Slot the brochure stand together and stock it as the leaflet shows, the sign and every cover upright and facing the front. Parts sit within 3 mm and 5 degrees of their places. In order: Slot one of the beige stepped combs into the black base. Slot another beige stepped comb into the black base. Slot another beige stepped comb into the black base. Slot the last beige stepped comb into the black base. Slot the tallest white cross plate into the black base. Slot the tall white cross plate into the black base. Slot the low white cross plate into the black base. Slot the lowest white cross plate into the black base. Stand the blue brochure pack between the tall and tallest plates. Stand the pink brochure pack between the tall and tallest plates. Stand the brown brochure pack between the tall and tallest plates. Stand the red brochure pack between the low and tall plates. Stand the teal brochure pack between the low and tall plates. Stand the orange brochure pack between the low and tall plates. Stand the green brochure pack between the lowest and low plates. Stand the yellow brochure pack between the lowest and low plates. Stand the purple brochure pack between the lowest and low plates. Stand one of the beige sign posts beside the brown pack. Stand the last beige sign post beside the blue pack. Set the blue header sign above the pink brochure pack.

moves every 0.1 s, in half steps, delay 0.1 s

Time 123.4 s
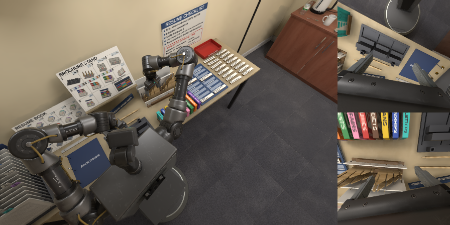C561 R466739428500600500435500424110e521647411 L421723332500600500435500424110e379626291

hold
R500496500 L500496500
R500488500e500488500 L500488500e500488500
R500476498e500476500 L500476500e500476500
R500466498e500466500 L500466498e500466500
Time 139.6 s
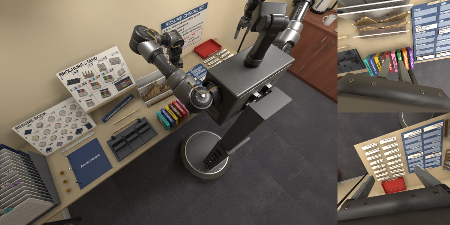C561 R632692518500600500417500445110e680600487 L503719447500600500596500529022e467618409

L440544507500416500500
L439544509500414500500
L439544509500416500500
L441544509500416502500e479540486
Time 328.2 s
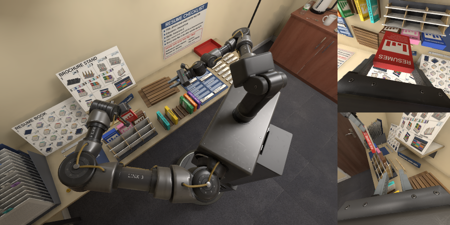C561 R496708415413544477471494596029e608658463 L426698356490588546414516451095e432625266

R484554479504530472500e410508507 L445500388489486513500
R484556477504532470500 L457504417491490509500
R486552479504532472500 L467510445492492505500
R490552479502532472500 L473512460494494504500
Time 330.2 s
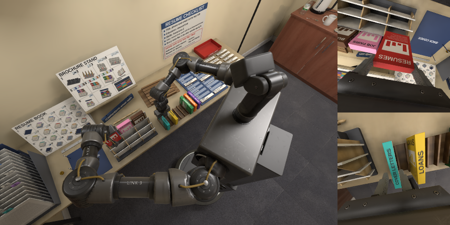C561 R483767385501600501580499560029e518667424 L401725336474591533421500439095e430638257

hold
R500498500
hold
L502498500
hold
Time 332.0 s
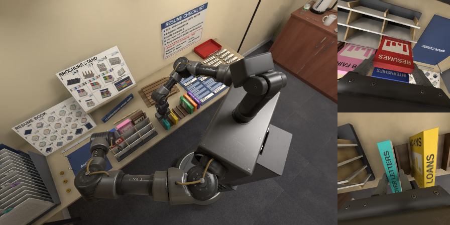C561 R483778385500600500580500561029e519675422 L401749337474591533421500439095e430654261

L500506500
hold
hold
hold
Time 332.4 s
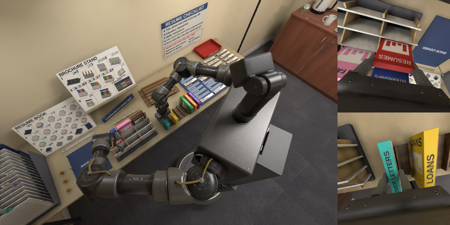C561 R483778385500600500580500560029e519675422 L401752337474591534421500439095e430656262

R500500500500500500470
hold
hold
hold
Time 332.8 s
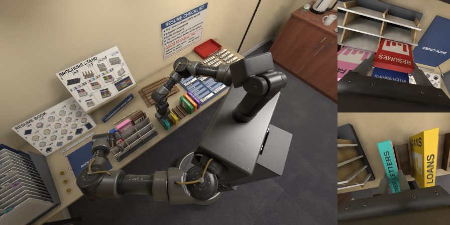C561 R483778385500600500580500560023e519675422 L401752337474591534421500439095e430656262

hold
hold
L500500500500500500510
L500500500500500500509
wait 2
R502496500 L502498500
R502484500 L502488500e498484502
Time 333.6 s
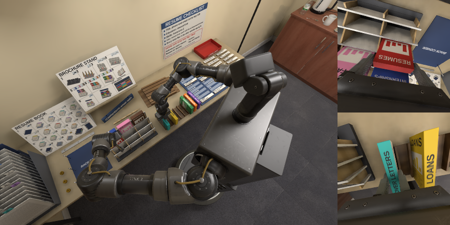C561 R483778385500600500580500560023e519675422 L401752337474591534421500439104e430656262

R500466500 L500470500
R500442500 L500436500
R498428504502498502500e493446515 L502412500
R495434510508488505500 L504400504
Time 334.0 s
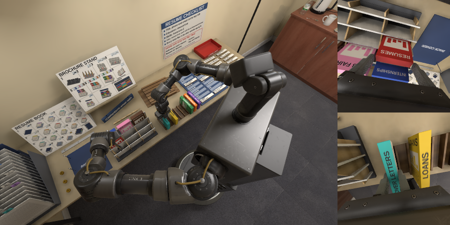C561 R483771385500600500580500561023e519670424 L401745337474591534421500439104e429650260

R488444521517476513500 L511406511500502498506
R479440538526460524500 L520426528504504496500
R470428551533448533500 L534448549505508494500e502468524
R464420555534440543500 L552458572509512489500e503474536
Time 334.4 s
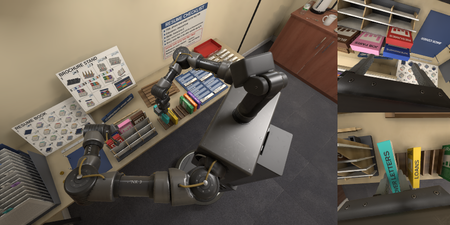C561 R480757390488599511567500574023e518658427 L403725339476590535420502440104e429639259

R464416553530438548500 L563458585511512489500
R469424543522444544500 L561462581509512489500
R471430537516450543500e591484587 L556464574509512489500
R475438532509454539500e616504593 L552468566509510489500
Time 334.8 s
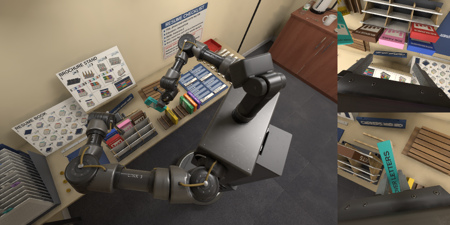C561 R473740401449585517528497596023e527648439 L415717356486589543416512448110e430635268

R474438530505456540500e634520587 L547470564509510489500
R478438528503458540500 L545472560507510489500
R478436528501458540500 L549468564507512489500
R478436526497458540500 L561462577509514487500
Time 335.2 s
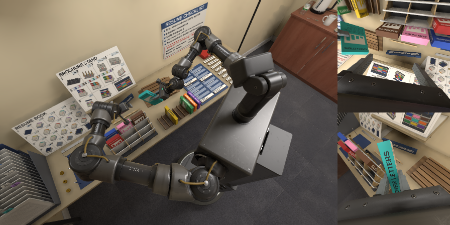C561 R467727407425566500497495600023e552650456 L425710370497587549413522455110e431634276

R480440524495462539500 L570456589511514485500e517490563
R487458517494474527500 L572456592511514485500e522490570
R495476508495486514500 L567456587509514485500e524494568
L558462575507512485500e523498560
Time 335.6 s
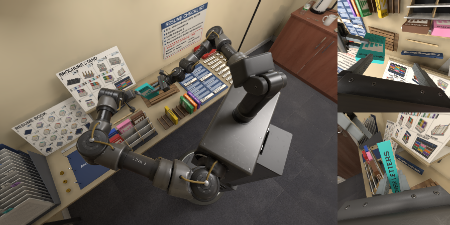C561 R464716412414546478472494596023e569654462 L439701389511583555412534466110e435632289

L545470556507510489500e520498547
R498498498500500502500 L527482532505506494500
L513490515
hold
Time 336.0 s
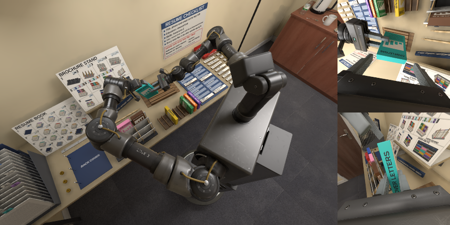C561 R463715412413543475470494595023e570655462 L449695402522579557413542474110e439632300

hold
hold
hold
hold
L502508506500502500500
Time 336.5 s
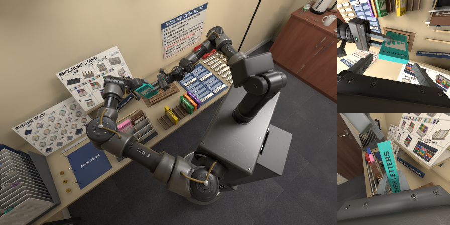C561 R463715412413543475470494595023e570655462 L450695402522579557413543475110e439632300

L503518514
L508530523
L510538529500500498500
L510532525
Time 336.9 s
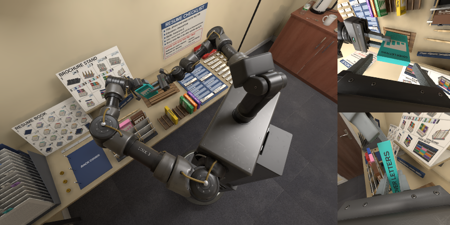C561 R463715412413543475470494595023e570655462 L451698405523579557413543475110e441634304

L505520516
hold
R502498498 L502502498500500502460
L502498498500500502460
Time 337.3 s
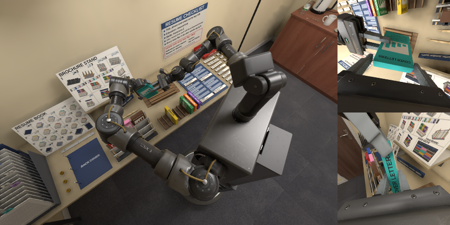C561 R463715412413543475470494595023e570655462 L452704409524579557413544475110e442638308

L502498500500500500460
L500500500500500500460
R500500500500500500520 L500500500500500500490
L500500498500500500490
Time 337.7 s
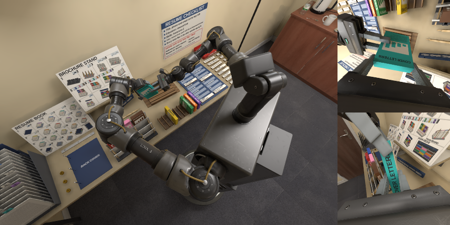C561 R463715412413543475470494595023e570655462 L452704409523579557413543476095e443638308

L500498498502500500490
hold
R504500500
R516500505500502498500
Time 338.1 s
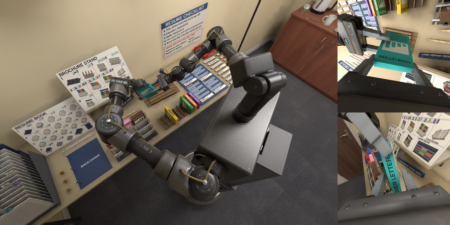C561 R463715412413543475470494595043e570655462 L452704409523579557413543476095e442638308

R533500509501506494500 L500496498
R560510517503516486500 L500486494498498500500
R584526523504528476500 L497474484498498502500
R594550524503538466500e516478503 L489470461499494506500
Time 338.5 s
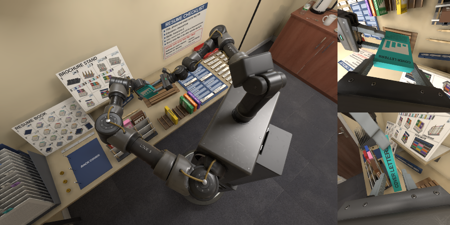C561 R470716415414548481475494597043e575653463 L452703409523579557413543475095e442637307

R598572524502548456486e482474497 L480474433495490510500
R594580520498550454500e459482495 L470488408493486515500
R594582520494552454500e439492487 L463504391491484517500e471470420
R598582522490552453500e420490481 L460510385487482517500e475472422
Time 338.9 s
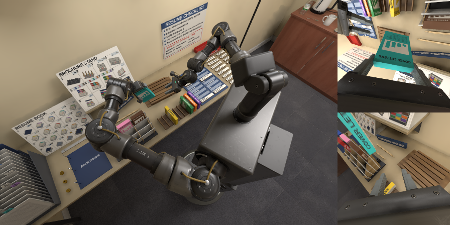C561 R492730420430571507506497600036e575649464 L448698396511583555412534467095e437631296

R600578524486554453500e426500480 L462508385485482517500e482472425
R606580523482554453500e449512484 L466508382485482517500e486476427
R606580519478554456500 L464506383485482517500e490476429
R604576515475554460500 L465512387485482515500e495480440
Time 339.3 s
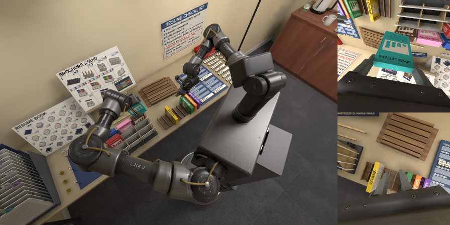C561 R513747424463591519543499590029e563651461 L439700370493588547414518453095e433626279

R599574512471552464500e539538507 L461520397485482515500
R583564509474544472500e557546511 L462538425487486513500
R565548507478534480500e551532510 L463552461491490509500
R541528505485520487500e530518504 L466568497494494504500
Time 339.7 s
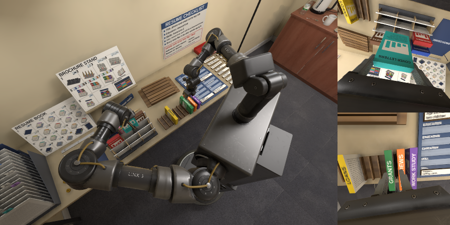C561 R533762427493599507573500568029e570658462 L431705349477590537419504441095e432624268

R518514501491510493500e518508504 L467574519
R506506500e506502501 L472568524
L480552524
R500498498500500500500 L489532517
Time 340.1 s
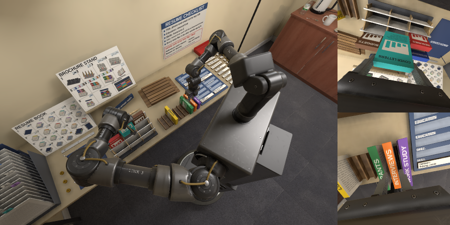C561 R539767428500600500580500560029e575661462 L424720351475591534421500439095e431634272

L497514508
L500504502
hold
R500500500
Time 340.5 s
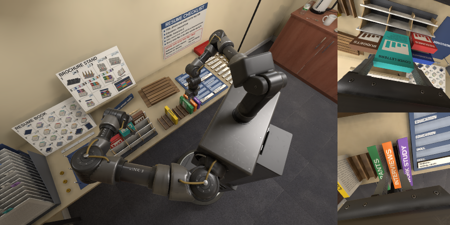C561 R539766428500600500580500560029e575660462 L423725353475591534421500439095e431638274

hold
hold
hold
hold
hold
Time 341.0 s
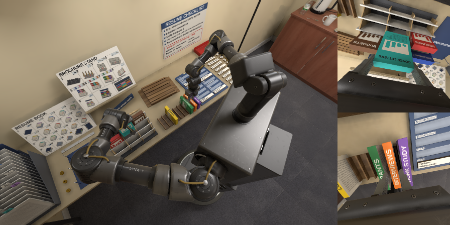C561 R539766428500600500580500560029e575660462 L423725353475591534421500439095e431638274

hold
R500512500 L500504500498498502500
R500524500 L500512500
R500538500 L500524502
R500546500 L500534502
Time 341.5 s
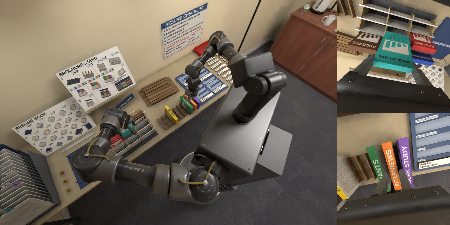C561 R539769428500600500580500560029e574662462 L422727353473591533421499438095e431638275

R502540498 L500548500
R500526498 L500556498
R500512500 L500562498e500540506
L502560500e503538508
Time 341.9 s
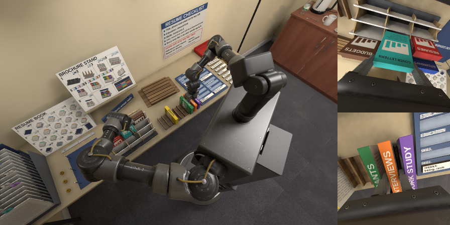C561 R539777428500600500580500560029e573668460 L422737353474591533421499438095e431646276

L502556498e502536504
L502546500e502532502
L502530500e502520504
L502514498
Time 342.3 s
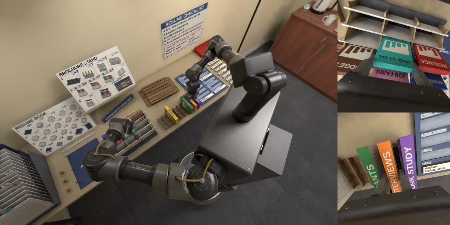C561 R539778428500600500580500560029e573668460 L422749353474591533421499438095e431654278

L500502500
hold
hold
R500500500500500500470
hold
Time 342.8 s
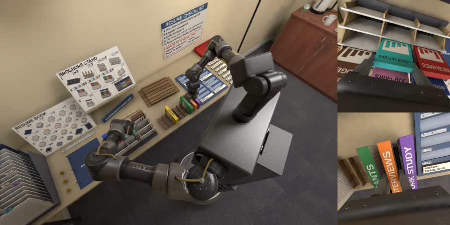C561 R539778428500600500580500560029e573668460 L422751353474591533421499438095e432655278

hold
hold
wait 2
L500500500500500500510
L500500500500500500503
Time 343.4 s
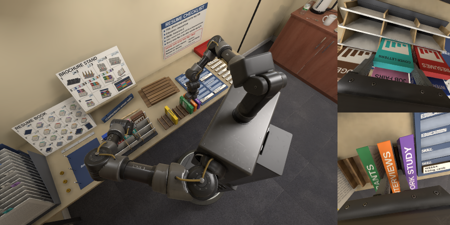C561 R539778428500600500580500560023e573668460 L422751353474591533421499438095e432655278

R500494500 L502496500
R500486500 L502488498
R500462498 L500464498
R502430498 L500436500
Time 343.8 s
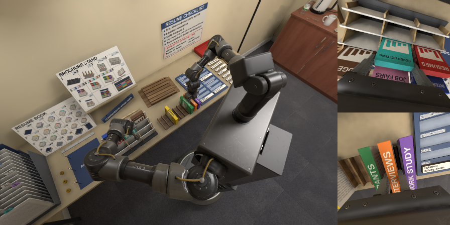C561 R539776428500600500580500560023e574667461 L422750353474591533421499438098e432655278

R500404498e509436513 L500410498e495440492
R500394498e509428513 L500394498e497424490
R492402499504494502500e501436508 L504400504500502498512e501426490
R476422498511488507500e484452501 L509416513502504498500
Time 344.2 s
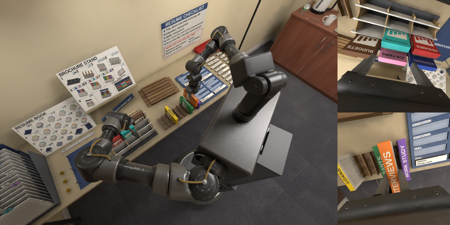C561 R539756427499600500579500561023e576655463 L422730353474591533421500439098e431643276

R450442496517476513500e457464494 L517434533505506494500
R419452493524462520500e437474487 L527448554509510489500
R397454488529452530500e430482482 L538456573513516485500
R384452483531448538500e440488483 L547456588515520483500
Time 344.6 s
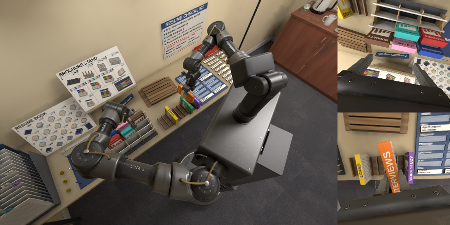C561 R525743426485598513564499577023e568647462 L427716362481590539418507444110e432633277

R384448480528446542500e473498490 L554450596516520481500
R382446478524444544500 L556444598516520479500
R388450477518444545500 L558452592514520479500
R396450479512450545500 L549454584512518481500
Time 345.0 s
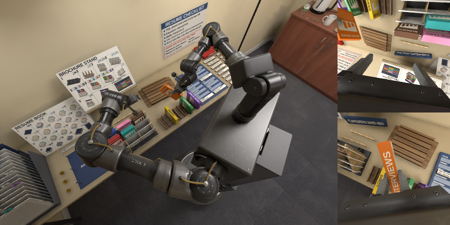C561 R499733421450585518527497596023e561647460 L439705383502586551413526459110e434632286

R400450478508452546500 L544460577513516483500e518496551
R396448477504450548500 L538464567511514485500
R394442475500450550500e542550501 L533466553509512487500
R410448479498456544500 L521480532505508492500
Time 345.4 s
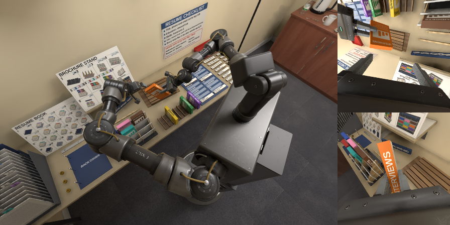C561 R477722415422563496491495600023e575659463 L448697399518581556413540472110e438632297

R430456484495464537500 L509490515504504496500
R457472488496478522500
R480484496497490512500
R494492499499496506500 L502498498500500500500
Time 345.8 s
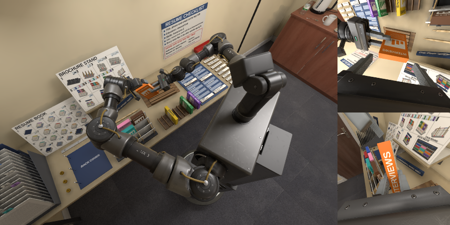C561 R463715412414545476470494595023e575665462 L450695403522579557413543475110e439632300

hold
hold
hold
hold
L500508506
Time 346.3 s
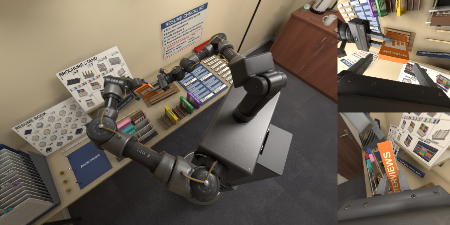C561 R463714412413543475469494595023e575665461 L450695402522579557413543475110e439632300

L505518514
L510530523
L512538529
L510532523
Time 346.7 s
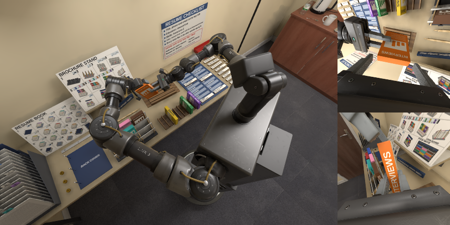C561 R463714412413543475470494595023e575665461 L451698405523579557413543475110e440635303

L505518514500500500500
L502508504
L500502500500500500460
L500498498500500500460
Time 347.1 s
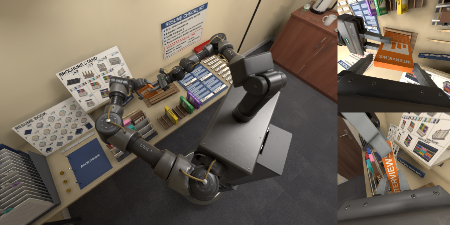C561 R463715412413543475469494595023e575665462 L452703409523579557413543475110e442638307

L500498500500500500460
L500498500500500500460
L500498500500498500490
L500498498500498500490
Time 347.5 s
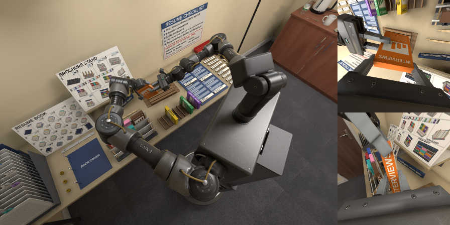C561 R463714412413543475470494595023e575665461 L452703409523579557413543475095e442638308

R500500498500500500520 L500498498502500500490
hold
R502500500
L502498500500500500500
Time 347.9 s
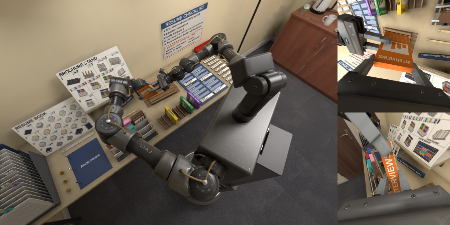C561 R463714412413543475469494595032e575665461 L452703409523579557413543475095e442638307

R504500500
R516500503502504498500
R537502509501510494500 L500496498
R566518517503522482500 L500486494500498500500
